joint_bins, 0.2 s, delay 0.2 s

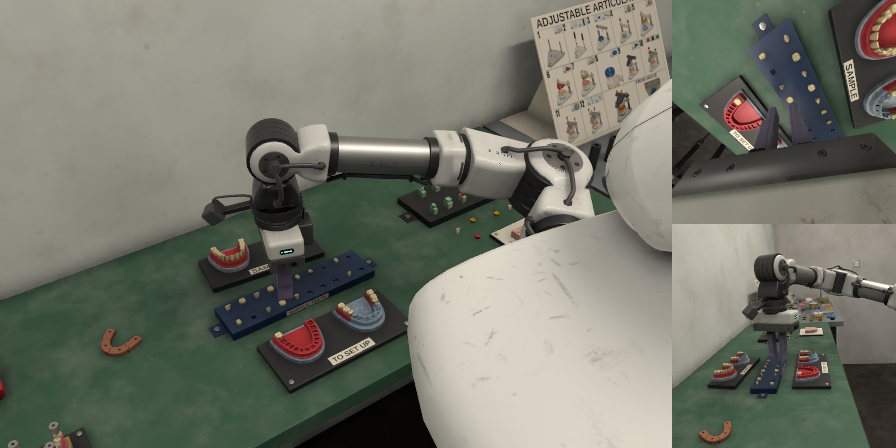R joints 35 101 -78 109 -75 98 -7, 663 168 61, -1 0 -100, 99 -10 -1, 16. Torso joints 459. Base. Camera -19 338 689, 75 -28 -60, -36 -93 -1

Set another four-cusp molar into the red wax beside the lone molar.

128 124 126 129 123 127 104 37 128 128 128 128
